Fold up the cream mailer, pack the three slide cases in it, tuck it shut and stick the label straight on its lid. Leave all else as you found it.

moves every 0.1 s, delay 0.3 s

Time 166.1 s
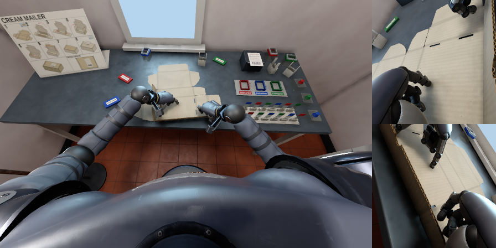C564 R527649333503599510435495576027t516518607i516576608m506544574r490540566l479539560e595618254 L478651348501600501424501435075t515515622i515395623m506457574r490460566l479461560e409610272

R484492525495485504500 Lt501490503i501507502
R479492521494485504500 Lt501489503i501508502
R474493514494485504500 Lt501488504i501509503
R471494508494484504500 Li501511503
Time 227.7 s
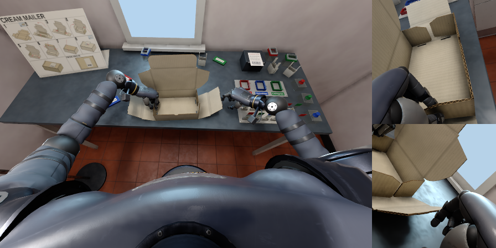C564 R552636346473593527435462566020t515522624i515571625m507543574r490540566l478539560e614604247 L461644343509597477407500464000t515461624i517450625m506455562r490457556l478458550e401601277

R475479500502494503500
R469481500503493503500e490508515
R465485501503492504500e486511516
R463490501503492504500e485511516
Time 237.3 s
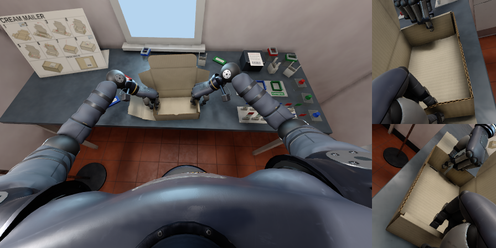C564 R517639347498600500400498502013t515527624i515565625m507544569r490540562l478539557e595602292 L461644343509597477407500464000t515461624i517449625m506455562r490457556l478458550e401601277

R499500499r500500502
R499499498
L499503499
hold
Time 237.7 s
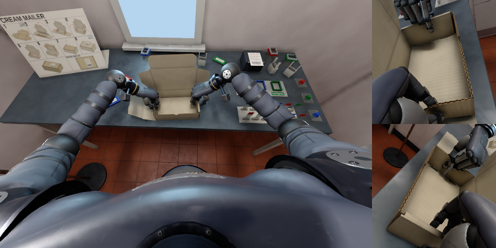C564 R517639347498600500400498502014t515527624i515567625m506543574r490540565l479539559e595602292 L461644343509597477407500464000t515461624i517449625m506455562r490457556l478458550e401601277

hold
R500506500t500502500i500498500
R500510500t500504500i500496500
R499511500i500496500
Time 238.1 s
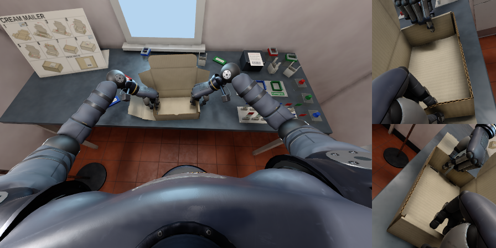C564 R517639346498600500400498502014t515527624i515567625m506544574r490540566l479539559e595602292 L461644343509597477407500464000t515461624i517449625m506455562r490457556l478458550e401601277

R499509500t500504500i500495500
R500510500t500503500i500495500
R501512500t500503500i500495500
R502513500t500503500i501495500
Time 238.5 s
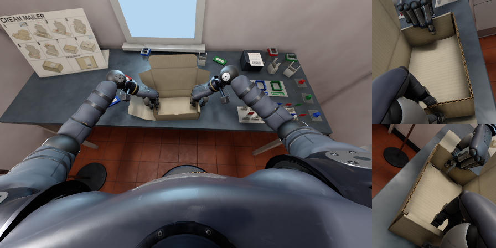C564 R517641346498600500400498502008t515530624i515564625m506543572r490540566l479539559e595603292 L461644343509597477407500464000t515461624i517449625m506455562r490457556l478458550e401601277

R502514500t500499500i501495500
Ri501495500
Ri500495500
Ri500495500
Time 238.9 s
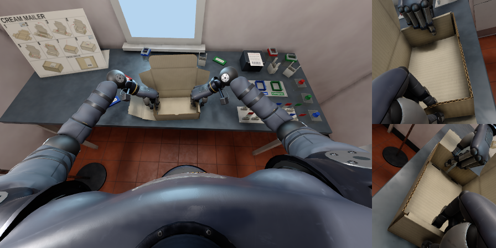C564 R516643347497600501400497502004t515532625i516558626m506544568r490540566l479539559e595604292 L461644344509597477407500464000t515461624i517449625m506455562r490457556l478458551e401601278

Rt500506499i500497498m500500506
Rt500510498i501493497m500500504r500500497l500501498 L500501502500500500500
Rt501513496i502491495m500500501l501500497
Rm500500499r500500497l501500497
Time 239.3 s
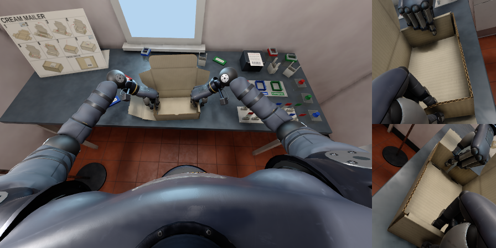C564 R516643347497600502400497502003t515530624i516553626m506544567r490540566l479539559e595604292 L461644344509597477407500464000t515461624i517449625m506455562r490457556l478458550e401601278

Rt501513496i502491496m500500498r500500497l501501498 L500501501
Rt501513497i501492497r500500497l501500498 L500501501500500500500
Rm500499499r500500497l500500498
R504509499m500499499r500500497l500500498
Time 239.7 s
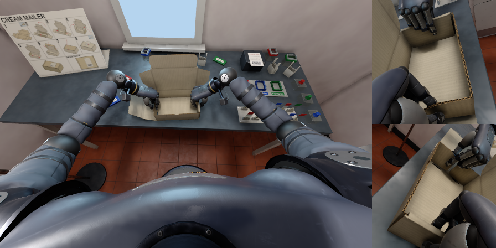C564 R516643347498600501400498502002t515531624i517551624m506546565r490540562l479539556e595604292 L461644344509597477407501464000t515461624i517449625m506455562r490457556l478458551e401601278

hold
Rr500501498l500501498 Lt508480492
Lt504490497i502509497
Lt500501500i500499500
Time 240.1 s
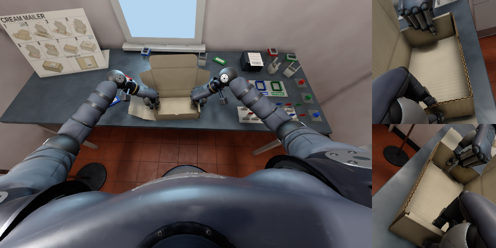C564 R516643347498600501400498502002t515532624i517552624m506546563r490540559l479540553e595604292 L461644344509597478406501465000t515461624i517449625m506455562r490457556l478458551e401601277

Ri502491497r499501498l500501499 Lt500501500i500498500
Lt500502500i499497500
Lt501502499i499495500
Rm500499500r500502499 Lt501508500i498486500m500501503r500502502l500501502
Lt501518499i498475499m500501506r500501505l500502504
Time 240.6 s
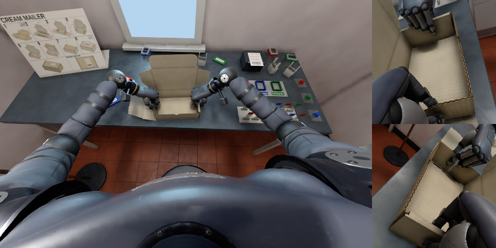C564 R516643347498600501400498502002t515532624i517552625m506546563r490541557l478541552e595604292 L461644344509597478406501465000t514464624i517449625m506455562r490457556l478458551e401601277

Lt500515500i498477499m500500507r500502509l501502508
L501501501t500506500i500489499m500501506r500501509l500501507
Li500500501m500500505r500500507l500501505
L500502501498500500500i500503500m500500504r500500507l500500506
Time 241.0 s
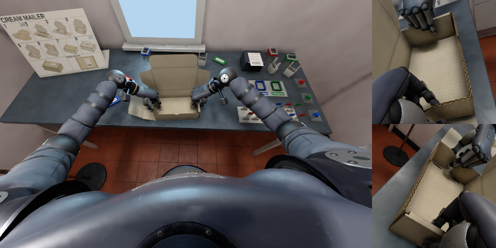C564 R517644347498600501400498502002t515532624i518552625m506546563r490543556l478541551e595604292 L461644344509597478407501465022t515479624i515428625m506456568r490459560l478460555e401601277

L499502500497499500500i500502500
L499490500m500500502l501500500
L499471501r500500502
L494461501501497499500r500500498l500500497
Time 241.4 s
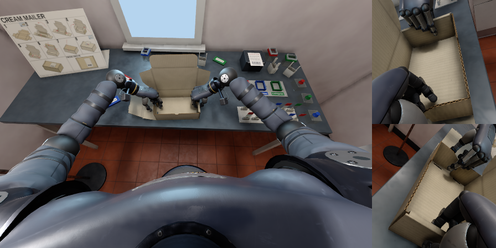C564 R517644347498600501400498502002t515533624i518552625m506546562r490543556l478541551e595604292 L461643344509597477407501464021t515478624i515428626m506456573r490460568l478461562e401601278

L484466498505493498500r500500498
Rt503512497 L474480496508490497500r500500498
L468492496509488497500r500500498
L467500495509488496500r500500498
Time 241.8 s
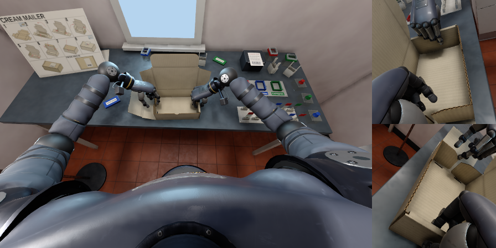C564 R516644347498600501400498502001t515533624i518552625m506546562r490543556l478541551e594604291 L457630343512597480409503459021t515478624i515428625m506456574r490460569l479461560e395597275

L468503495510488496500r500500498
L468503496510487496500
L467502496510487497500
L467502495510487497500
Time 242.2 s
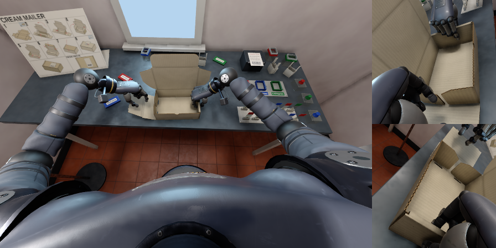C564 R517644347498600501400498502002t515532624i518552625m506546562r490543556l478541551e595604291 L444628341519598497418514445021t515478624i515428625m506456574r490460567l478461560e385597260

L468503495510488496500
L468503495510488496500
L468503496510487497500
L477514497507490498500
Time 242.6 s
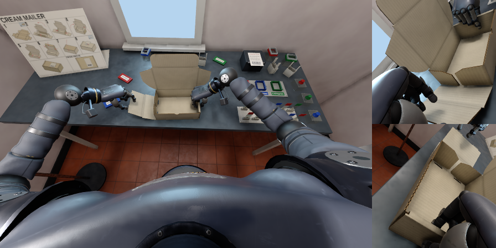C564 R517644347498600501400498502002t515532624i518552625m506546562r490543556l478541551e595604291 L430629340523596516431528433021t515478624i515428625m506456574r490460566l478461560e379594243

L491532499
L502534502
L507521502500500500500
L511506502
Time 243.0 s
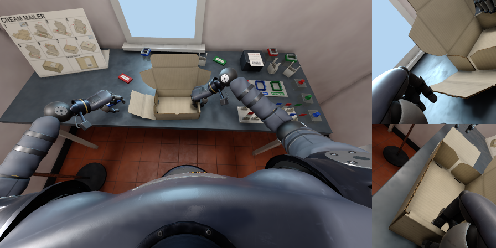C564 R517644347498600501400498502002t515532624i518552625m506546562r490543556l478541551e595604292 L421633339524593529441537428021t515478624i515428625m506456574r490460566l478461560e378593233

L515498501500502500500
L518488502501503499500
L518479502502505498500
L523474503503506497500
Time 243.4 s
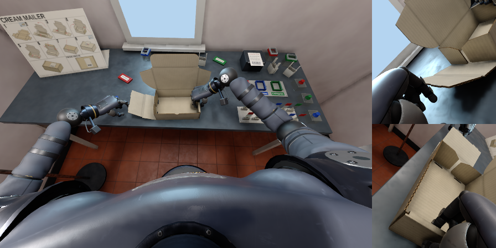C564 R517644347498600501400498502002t515532624i518552625m506546562r490543556l478541551e595604291 L425640339524593529441538429021t515478624i515428625m506456574r490460566l478461560e382598233

L531473504503507497500
L539478504503508497500
L541482505503508497500
L542490505503508496500
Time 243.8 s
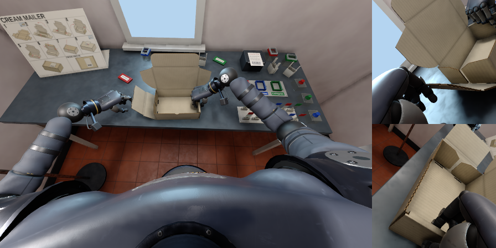C564 R517644347498600501400498502001t515532624i518552625m506546562r490543556l478541551e595604291 L433631340529591530437542434021t515478624i515428625m506456574r490460566l478461560e381598235

L541497504503508496500
L536505504503510495500
L528513505504513493500
L518518506504514493500
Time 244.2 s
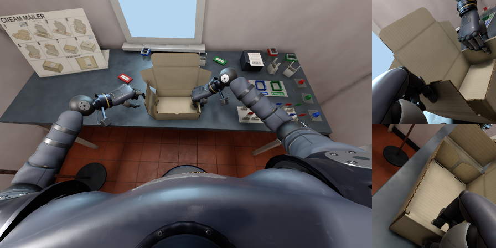C564 R517644347498600501400498502001t515532624i518552625m506546562r490543556l478541551e595604291 L453624342538587530432548445021t515478624i515429625m506456574r490460566l478461560e387604244

L509520505503513495500
L505518504501512498500
L504515504499511502500
L503512503498511506500
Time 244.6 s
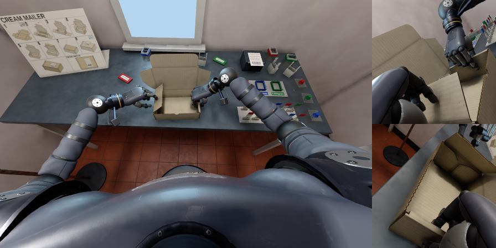C564 R517644347498600501400498502002t515532624i518552625m506546562r490543556l478541551e595604291 L461629343550582527428557460020t515478624i515429625m506456574r490460566l478461560e394609248

L501510501497510509500i500502500
L501509501496508511500t500497500i501505500r500500499
L501508502496508511500t500492499i501511498m500500497r500500497l501500498
L502507502496508511500t500492499l501500497
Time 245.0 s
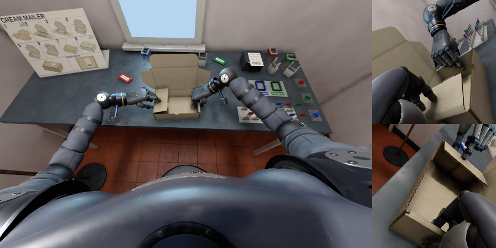C564 R517644347498600501400498502002t515532624i518552625m506546562r490543556l478541551e595604291 L463634344551584518420554472022t515478624i514426626m506456574r490460566l478461560e397610255

L503507502497508512500t500502501i501502500m500500501r500500501l500500501
L503508502497508512500t500505501m500500502l500500502
Rt504512497 L503508502498508511500l500500502
L502506502499506508500
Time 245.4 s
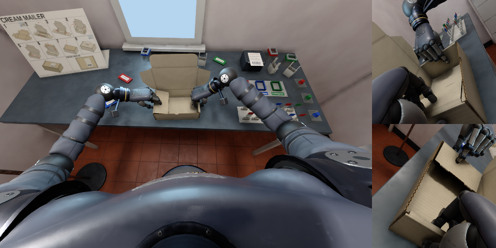C564 R517644347498600501400498502002t515532624i518552625m506546562r490543556l478541551e595604292 L463637344538592508410539480016t515474624i514429625m506456572r490460564l479461558e397606263

L501503501499503504500t499500500
Lt500499500
Li500502500
hold
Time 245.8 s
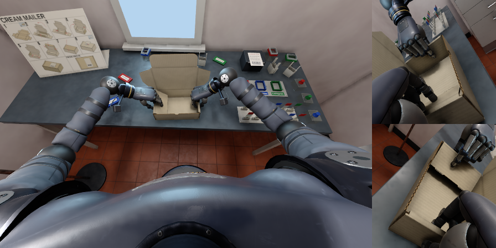C564 R517644347498600501400498502002t516532624i518552625m506546562r490543556l478541551e595604291 L463640344526597503404526489022t515479625i515428626m506456574r490460566l479461560e398603271

L502502501500500505500
L504503501499500513500
L505503502498500518500
L505504502497500519500i500502500
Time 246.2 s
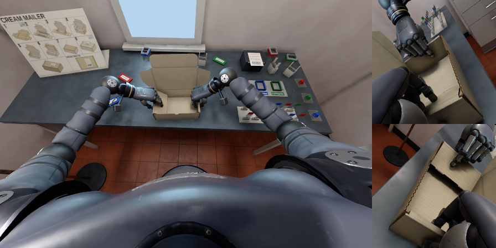C564 R517644347498600501400498502002t516532624i518552625m506546562r490543556l478541551e595604292 L464640344524597503403524489021t515478625i515428626m506456574r490460566l479461560e398603271

L504504502497500519500i500502499
L503504501498500519500
L503505501498500518500
L503505501498500517500i499501500
